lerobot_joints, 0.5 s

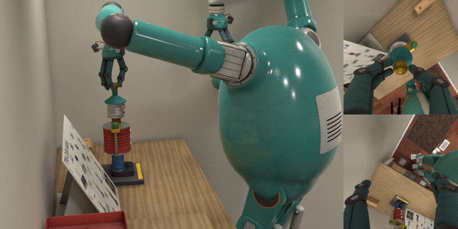R joints -25 145 58 118 -44 78 67, 308 -182 380, 0 -1 -100, -99 17 0, 126, tips 0 -75 146, 12 74 147, -12 74 147. L joints 104 78 -79 106 -71 92 -35, 429 262 330, 1 -1 -100, 7 -100 1, 32, tips 0 25 145, 12 -24 147, -12 -24 147. Torso joints 485. Base. Camera -818 1646 745, 57 -78 -27, -81 -59 -2
{"right_j1.pos": -24.8, "right_j2.pos": 144.6, "right_j3.pos": 58.5, "right_j4.pos": 117.6, "right_j5.pos": -44.4, "right_j6.pos": 77.5, "right_j7.pos": 67.0, "right_grip.pos": 100, "right_thumb_x.pos": 0.0, "right_thumb_y.pos": -74.9, "right_thumb_z.pos": 145.6, "right_index_x.pos": 11.5, "right_index_y.pos": 73.6, "right_index_z.pos": 146.7, "right_middle_x.pos": -11.5, "right_middle_y.pos": 73.6, "right_middle_z.pos": 146.7, "left_j1.pos": 103.5, "left_j2.pos": 77.8, "left_j3.pos": -78.8, "left_j4.pos": 106.1, "left_j5.pos": -71.1, "left_j6.pos": 91.6, "left_j7.pos": -35.1, "left_grip.pos": 25, "left_thumb_x.pos": 0.0, "left_thumb_y.pos": 25.1, "left_thumb_z.pos": 145.2, "left_index_x.pos": 11.5, "left_index_y.pos": -24.1, "left_index_z.pos": 146.7, "left_middle_x.pos": -11.5, "left_middle_y.pos": -23.7, "left_middle_z.pos": 146.9, "t1.pos": 485.4, "forward.pos": 0.0, "left.pos": 0.0, "turn_left.pos": 0.0}

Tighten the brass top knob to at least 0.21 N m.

{"right_j1.pos": -25.6, "right_j2.pos": 145.0, "right_j3.pos": 58.2, "right_j4.pos": 117.4, "right_j5.pos": -44.4, "right_j6.pos": 77.1, "right_j7.pos": 66.7, "right_grip.pos": 100, "right_thumb_x.pos": 0.0, "right_thumb_y.pos": -74.9, "right_thumb_z.pos": 145.6, "right_index_x.pos": 11.5, "right_index_y.pos": 73.6, "right_index_z.pos": 146.8, "right_middle_x.pos": -11.5, "right_middle_y.pos": 73.6, "right_middle_z.pos": 146.8, "left_j1.pos": 107.2, "left_j2.pos": 77.5, "left_j3.pos": -84.9, "left_j4.pos": 105.5, "left_j5.pos": -69.7, "left_j6.pos": 89.1, "left_j7.pos": 27.5, "left_grip.pos": 25, "left_thumb_x.pos": 0.0, "left_thumb_y.pos": 24.6, "left_thumb_z.pos": 145.3, "left_index_x.pos": 11.5, "left_index_y.pos": -23.6, "left_index_z.pos": 146.6, "left_middle_x.pos": -11.5, "left_middle_y.pos": -23.8, "left_middle_z.pos": 146.9, "t1.pos": 487.3, "forward.pos": 0.1, "left.pos": 0.1, "turn_left.pos": 0.0}
